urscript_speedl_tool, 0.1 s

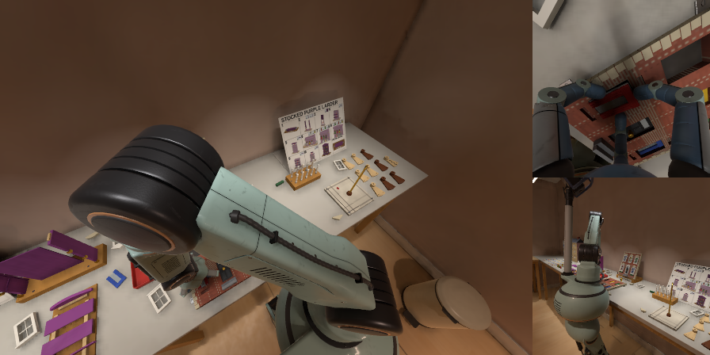R -239 724 134, -6 99 12, 49 -8 87, 43, tips 0 -32 133, 25 13 133, -25 14 133. Base. Camera 745, 0 78 63, 100 0 0

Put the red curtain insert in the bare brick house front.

speedl(in_tool([0.000, 0.000, 0.000, 0.00, 0.00, 0.00]), a=5)
rq_move(164)
set_thumb([0.000, -0.010, 0.011])
set_index([0.000, 0.000, 0.000])
set_middle([0.000, 0.000, 0.000])
set_base([0.000, 0.000, 0.00])
